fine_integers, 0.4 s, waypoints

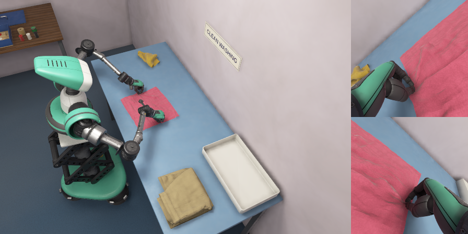R 544 -126 816, 1 0 -100, 100 7 1, 0, tips 12 44 123, 17 53 124, 7 45 62, -10 43 56, -22 42 51. L 516 192 817, 1 0 -100, -100 -7 -1, 0, tips 15 -39 124, 17 -52 125, 6 -45 63, -10 -43 56, -22 -42 51. Base. Camera 124 -1248 2320, 28 57 -77, 91 -42 2
54400,-12642,81620,21366,22882,68,0,1221,4376,12251,1734,5311,12404,655,4463,6236,-1014,4257,5604,-2228,4220,5061,51594,19211,81714,-22932,21413,-116,0,1502,-3883,12351,1695,-5178,12459,620,-4491,6261,-1014,-4310,5590,-2192,-4184,5069,0,0,0

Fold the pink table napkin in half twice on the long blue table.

54487,-12728,82040,21376,22869,65,0,1621,4776,11951,1734,4711,12004,655,4463,6636,-1014,4157,6004,-2128,4120,5361,51431,19201,82127,-22932,21406,-132,15,1602,-4883,11952,1795,-4478,12059,620,-4391,6761,-1014,-4110,5990,-2092,-3984,5369,-1,3,-3
